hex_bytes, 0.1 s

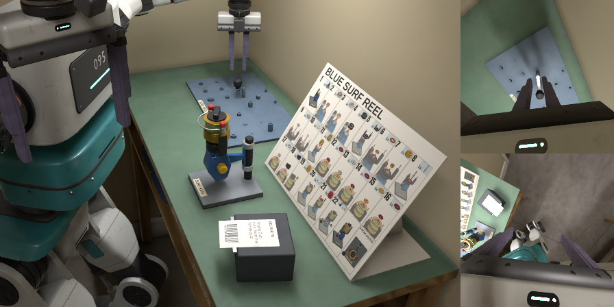R -199 353 560, 0 100 0, -78 0 -63, 128. L 33 663 1460, 0 100 -5, 100 0 -2, 27. Base. Camera 757, 1 56 83, 100 -1 0

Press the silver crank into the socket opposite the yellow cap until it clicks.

80080080080080080000080E805893800800800CA3800800800
